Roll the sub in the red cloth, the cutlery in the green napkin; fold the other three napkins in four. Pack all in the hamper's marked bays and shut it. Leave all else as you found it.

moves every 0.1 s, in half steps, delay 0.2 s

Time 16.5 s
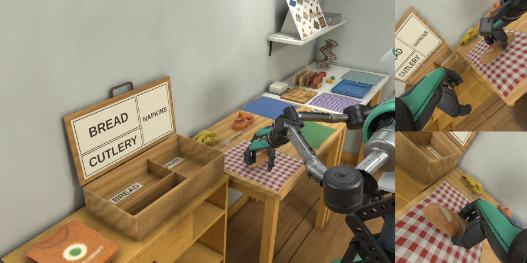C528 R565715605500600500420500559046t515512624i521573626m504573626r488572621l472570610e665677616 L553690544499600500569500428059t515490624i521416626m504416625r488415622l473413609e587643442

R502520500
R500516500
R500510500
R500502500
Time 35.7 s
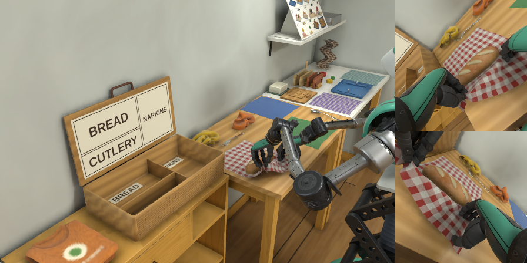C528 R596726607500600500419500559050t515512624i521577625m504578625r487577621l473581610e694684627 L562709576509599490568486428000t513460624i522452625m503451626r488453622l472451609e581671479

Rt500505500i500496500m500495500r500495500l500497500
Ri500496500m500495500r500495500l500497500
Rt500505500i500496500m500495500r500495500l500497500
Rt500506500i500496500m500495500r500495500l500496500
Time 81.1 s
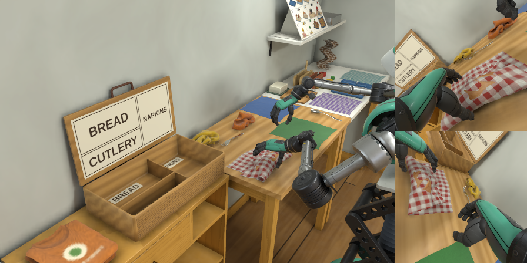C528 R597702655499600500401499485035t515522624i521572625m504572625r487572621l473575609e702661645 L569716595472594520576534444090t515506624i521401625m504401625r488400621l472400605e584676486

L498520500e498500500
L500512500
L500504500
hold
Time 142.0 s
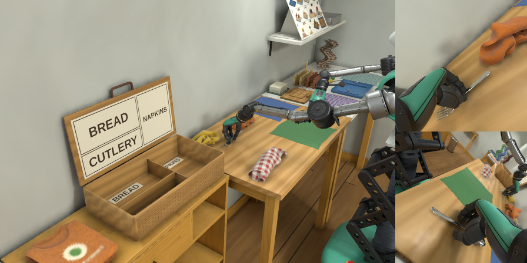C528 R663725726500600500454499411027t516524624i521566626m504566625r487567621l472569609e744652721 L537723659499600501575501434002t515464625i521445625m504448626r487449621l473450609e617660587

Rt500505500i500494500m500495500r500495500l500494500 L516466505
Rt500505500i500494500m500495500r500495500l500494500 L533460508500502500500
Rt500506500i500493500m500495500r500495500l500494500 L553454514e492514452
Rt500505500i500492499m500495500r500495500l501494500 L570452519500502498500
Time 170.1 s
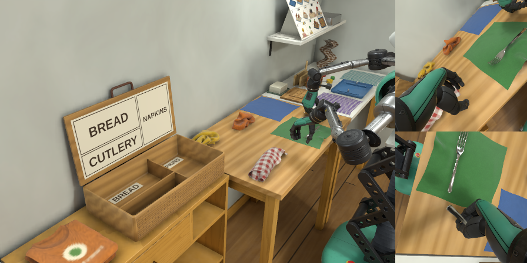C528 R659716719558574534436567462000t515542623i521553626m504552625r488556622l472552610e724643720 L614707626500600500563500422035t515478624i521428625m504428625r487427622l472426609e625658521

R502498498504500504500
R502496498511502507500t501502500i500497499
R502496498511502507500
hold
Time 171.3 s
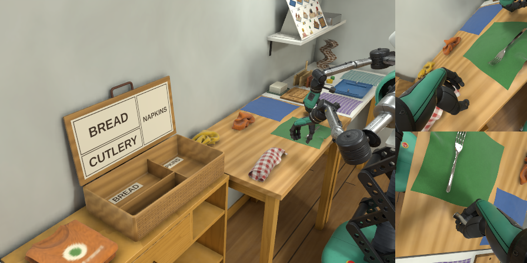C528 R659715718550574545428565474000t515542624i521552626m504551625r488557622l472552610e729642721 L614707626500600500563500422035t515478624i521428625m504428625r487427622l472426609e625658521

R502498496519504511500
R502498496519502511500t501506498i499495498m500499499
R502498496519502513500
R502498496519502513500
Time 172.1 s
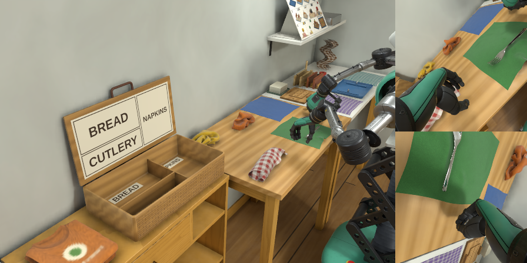C528 R659714717540566563417556494000t514543623i521552625m504551625r488555621l472552610e731643722 L614707626500600500563500422035t515478624i521428625m504428625r487427622l472426609e625658521

hold
hold
R500498500506502504500 L493494484500502500500
R500496498513504507500 L484488467500504500500
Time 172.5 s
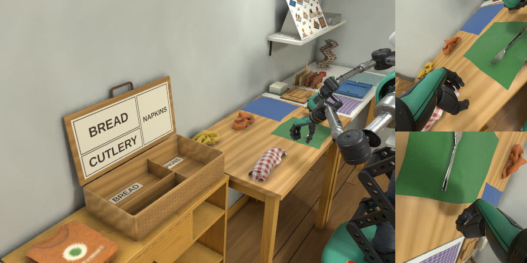C528 R659714717540565565417555496000t514543623i521552625m504551625r488555621l472552610e731643722 L614707626500600500563500422035t515478624i521428625m504428625r487427622l472426609e625658521

R500496494515504507500 L479486457500506500500
R499496492515504507500 L479486459500506500500
R500498494515506507500e486500497 L481486461500506500500
R498498494517506507500 L481486463500506500500
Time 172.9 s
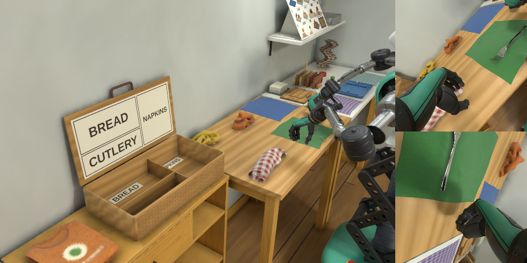C528 R659714717539561569414552503000t514543623i521552625m504551625r488555621l472552610e730644721 L610705620499600500560500420035t515478624i521428625m504428625r487427622l472426609e627647514

R495496492517504507500 L481488465500506500500
R497498490515506507500 L481490465500506500500
R495498490508510505500 L481490465500506500500
R493496488504516502500 L481488465500508500500
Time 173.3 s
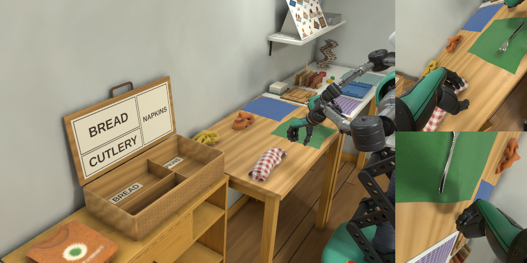C528 R658713715539554575412546513000t514543623i521552625m504551625r488555621l472552610e726645720 L606703612499600500556500417035t515478624i521428625m504428625r487427622l472426609e630635509

R489494483500518500500 L481488465500508498500
R486496477500518500500 L479490465500508498500
R484496473500518500500 L479490463500508500500
R484496469500518500500 L481490465500508500500
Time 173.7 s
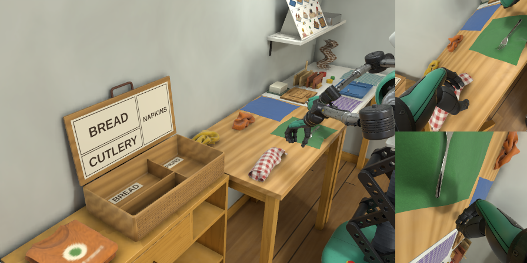C528 R656712713546553571413545522000t514543623i521552625m504551625r488555621l472552610e720647717 L603701605500600500552500415035t515478624i521428625m504428625r487427622l472426609e633623506

R481494465500518500500 L484488467500506500500
R479496465500518500500 L484490469500506500500
R479496465500518500500e456506473 L484492471500508500500
R479498465500518500500 L486494477500508500500
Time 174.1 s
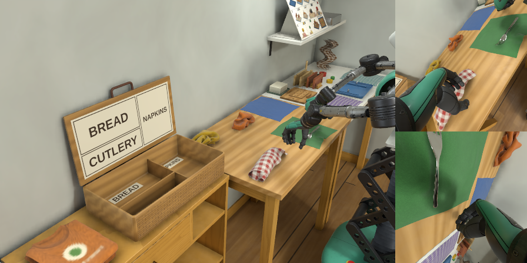C528 R653711705556553564418545535000t514543623i521552625m504551625r488555621l472552610e711650713 L598698598499600500547500412035t515478624i521428625m504428625r487427622l472426609e637614504

R479496465500518500500 L491496483500508500500
R481498465500518500500 L493496486500508500500
R482498469500518500500e462498469 L495498490
R482500469500518500500e460488471 L496498494
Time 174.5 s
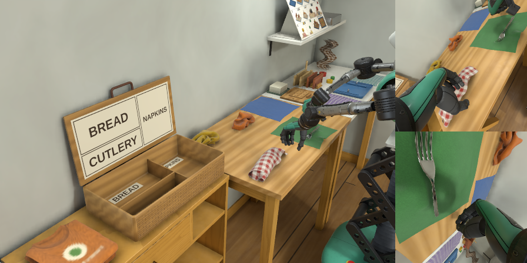C528 R649711698563553557422545544000t514543623i521552625m504551625r488555621l472552610e703652706 L596697594499600500542500409035t515478624i521428625m504428625r487427622l472426609e639610504

R480498471500518500500e460482469 L496500494
R482500469500520500500e462486469
R480498471500520502500e465490466 L498498496
R482502469500518500500e467494466 L500500496
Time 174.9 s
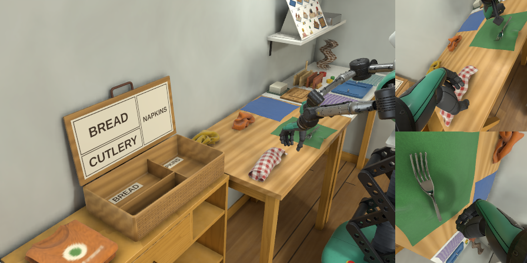C528 R645711692570553548429545554000t514543623i521552625m504551625r488555621l472552610e694649700 L595697592499600500541500409035t515478624i521428625m504428625r487427622l472426609e639610504

R482498469498518500500e467488464 L498498496
R482498469500520500500e467488462 L498500498
R480498471500520502500e469494460 L498498498
R480500469500518500500
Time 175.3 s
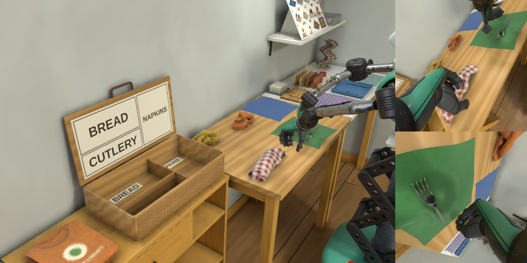C528 R641711685576553537437545564000t514543623i521552625m504551625r488555621l472552610e687647692 L595697592499600500541500409035t515478624i521428625m504428625r487427622l472426609e640610504

R480498469500518500500 L500498498
R480500467500518500500
R480500467500520502500e477498454
R482498469500518502500e477492456 L498500500
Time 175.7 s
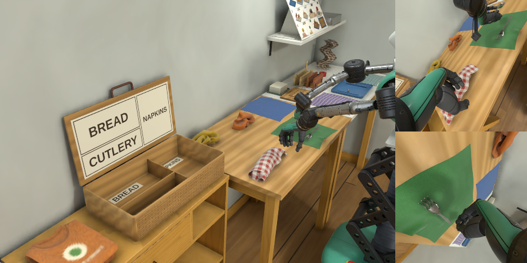C528 R637711677581553525448545573000t514543623i521552625m504551625r488555621l472552610e682648683 L594697591499600500541500409035t515478624i521428625m504428625r487427622l472426609e640609504

R489498481
R496498494500504500500
L502498500
hold
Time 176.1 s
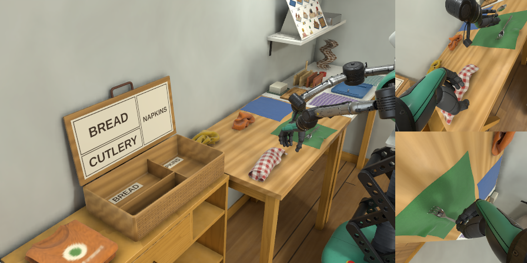C528 R634711673583553519454544577000t514543623i521552625m504551625r488555621l472552610e679648677 L594697591499600500541500409035t515478624i521428625m504428625r487427622l472426609e640610504

R502502500
R502506502498500502500
R502512504496500502500
R502514506496500504500
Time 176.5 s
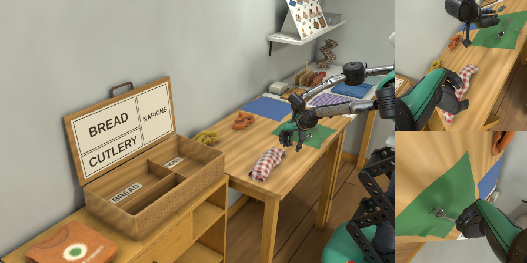C528 R634711673583553518455545577000t514543623i521552625m504551625r488555621l472552610e679648678 L594697591499600500541500409035t515478624i521428625m504428625r487427622l472426609e640609504

R504514506496500504500
R504512506494500504500
R502512504494498504500
R500512504
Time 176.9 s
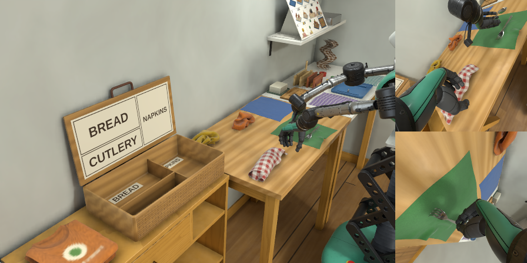C528 R635714674581556516453546576000t514543623i521552625m504551625r488555621l472552610e681649680 L594697591499600500541500409035t515478624i521428625m504428625r487427622l472426609e640609504

R500510504496500504500
R500510504494500504500
R500508502494500504500
R500508502491498511500
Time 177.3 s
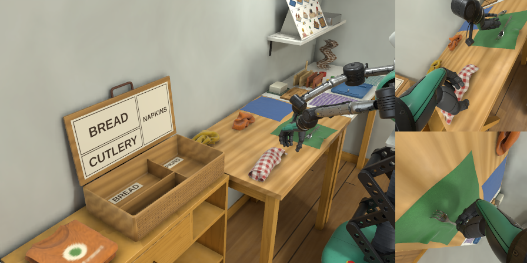C528 R635717675579559515452547574000t514543623i521552625m504551625r488555621l472552610e682650683 L594697591499600500541500409035t515478624i521428625m504428625r487427622l472426609e640609504

R500506502487498519500
R500506504484498525500
R498504502484498525500
R498504502484498523500e533496546
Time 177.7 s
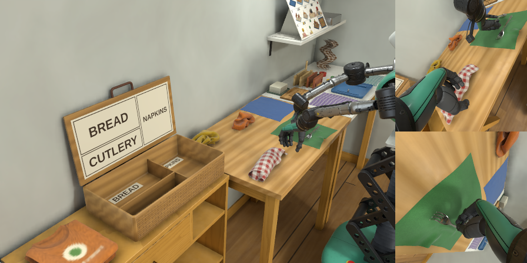C528 R634719675573567511446547570000t514543623i521552625m504551625r488555621l472552610e687650690 L594697591499600500541500409035t515478624i521428625m504428625r487427622l472426609e640609504

R498504502484498523500
R498504504484498525500i500495498
R500504502484498525500t502508498i500494498
R500504502486500525500t502510497i500493498m500498499
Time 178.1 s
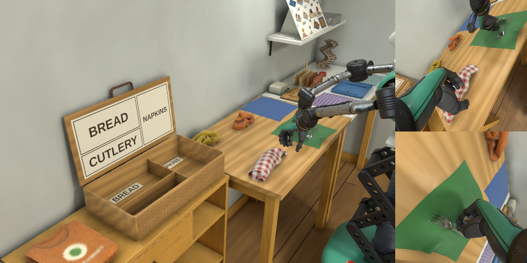C528 R633721675557582503435543563000t514543623i521552625m504551625r488555621l472552610e694650699 L594697591499600500541500409035t515478624i521428625m504428625r487427622l472426609e640609504

R500504502490500527500t502511496i499492497
R500502502492500527500t502513495i499490496m501497499
R500502500492500527500t502514494i499489495m501496498r500499500l500497500
R500504500492502529500t502506498i499494498m500498500r499500500
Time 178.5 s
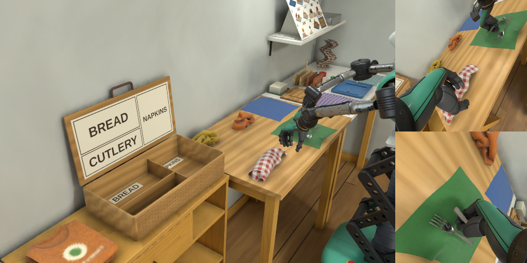C528 R633722676543590497428536560000t514544623i521552626m504551625r488555621l472552609e702652706 L594697591499600500541500409035t515478624i521428625m504428625r487427622l472426609e640609504

R502504500492502529500t501500500i499497499m499500500
R502502500492500529500t502506498i499493498m500498499e540504523
R502502500492500527500t502514495i499490496m501497498r501498500
R500502500495500516500t502515494i499489496m501496498
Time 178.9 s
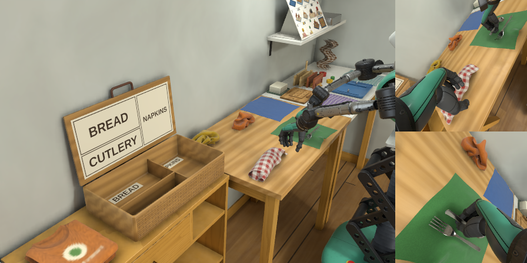C528 R632723675524597492423524559000t514543624i521552626m504551625r487555621l472549609e711654711 L594697591499600500541500409035t515478624i521428625m504428625r487427622l472426609e640609504

hold
Rr500499499
Rr500499499
Rt502510496i499492497m500497499r500499500
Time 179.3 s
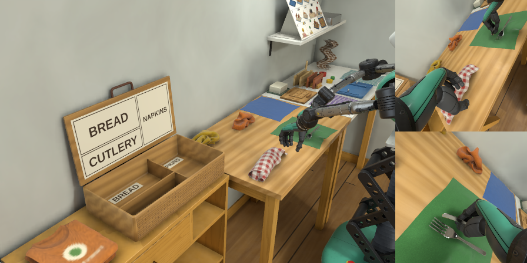C528 R632724675514598490421518558000t514545623i522552626m504550625r488553621l472549609e714654713 L594697591499600500541500409035t515478624i521428625m504428625r487427622l472426609e640609504

Rt501504499i499497499m500499500r500500501
Rt500499500i500501500m500501500r500501500
Rt500499500i500501500m500501500r500502500l500502500
Rt500498500i500502500m500502500r500503500l500503500
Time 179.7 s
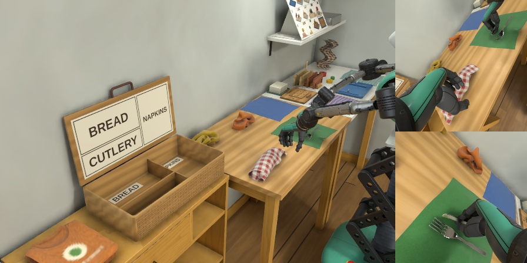C528 R632724675514598490421518558000t514544624i522552626m504551625r488553622l472549609e714654713 L594697591499600500541500409035t515478624i521428625m504428625r487427622l472426609e640609504

Rt500498500i500502500m500503500r500503500l500503500
Rt500494500i500507500m500506500r500506500l500506500
Rt500488500i500511499m500511500r500509500l500514500
Rt501484501i499514499m500513500r500509500l500517500
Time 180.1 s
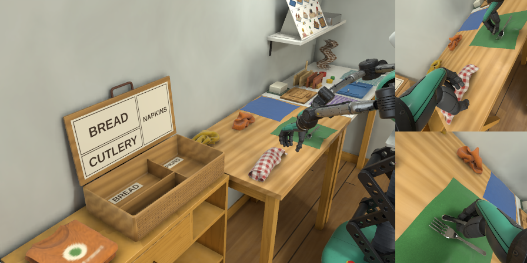C528 R632724675514598490421518558000t514541624i522555626m504554625r488557621l472552609e714654713 L594697591499600500541500409035t515478624i521428625m504428625r487427622l472426609e640609504

Rm500511501r500508500l500513500
Ri499505500m500506500r500508500l501508500
Ri500501500r500508500l501507499
hold
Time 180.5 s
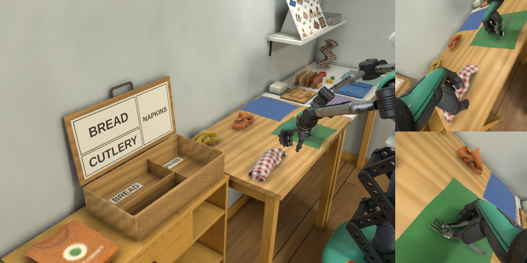C528 R632724675514598490421518558028t515525624i521569625m504569625r488571622l472570609e714654713 L594697591499600500541500409035t515478624i521428625m504428625r487427622l472426609e640609504

hold
Rr499500500l501502500
Rr499499500l501501500
Rr499498500l501500501
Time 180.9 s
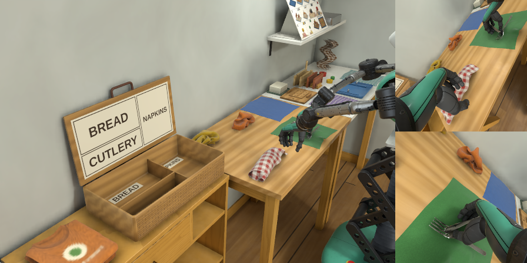C528 R632724675514598490421518558029t515525625i521569625m504569625r488576622l472574608e714654713 L594697591499600500541500409035t515478624i521428625m504428625r487427622l472426609e640609504

Rr500497500l501499501
Rr500497500
Rr500497500l502499500
Rr500497500
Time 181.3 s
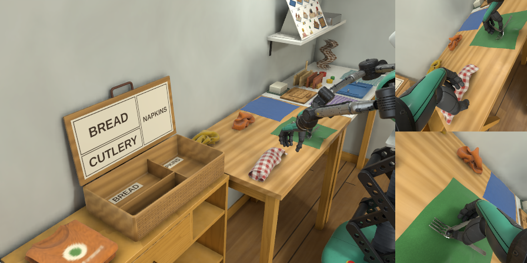C528 R632724675514598490421518558030t515524625i521569625m504569625r487575622l472574610e714654713 L594697591499600500541500409035t515478624i521428625m504428625r487427622l472426609e640609504

R500498500500502500500l501499499
R500496498500510500500
R498494498500518500500
R498494498500522500500l501501500
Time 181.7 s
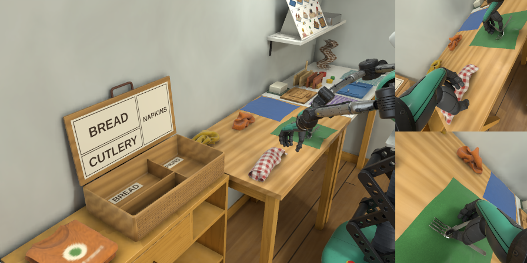C528 R632723675514598489421518559030t515524625i521569625m504569625r488572622l473571609e713654712 L594697591499600500541500409035t515478624i521428625m504428625r487427622l472426609e640609504

R498496498500522500500
R498496496500522500500
R498496496500522500500
R498498498500524500500
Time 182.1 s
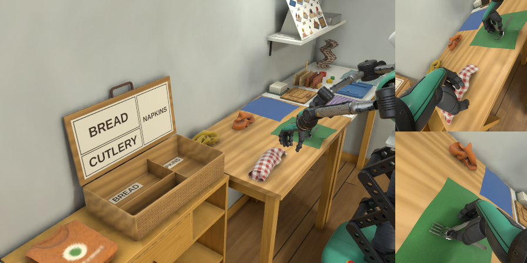C528 R631723675512598487431518571030t515524625i521569625m504569625r488572622l472571609e711656711 L594697591499600500541500409035t515478624i521428625m504428625r487427622l472426609e640609504

R498498498500524500500r499499499l501501501
R498500496500524500500e483502489
R498500496500524500500
R498500494500524500500r500499500
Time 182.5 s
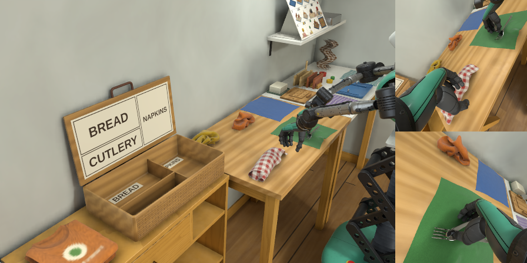C528 R630722674510598485445518581030t515524625i521569625m504569625r487572621l472572610e708657708 L594697591499600500541500409035t515478624i521428625m504428625r487427622l472426609e640609504

R500498496500524500500l501501500
R500500494500524500500
R500500494500526500500l501501499
R498498494500526500500r500500501
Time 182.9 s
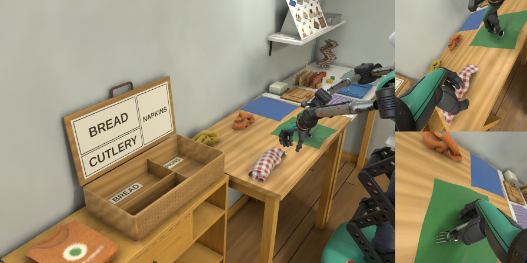C528 R630722673507598484462517591030t515524625i521569625m504569625r487572621l473572610e706659706 L594697591499600500541500409035t515478624i521428625m504428625r487427622l472426609e640609504

R498498494500524500500
R500500494500524498500
R500500494500524498500l500501500
R500500494500524500500e485502485
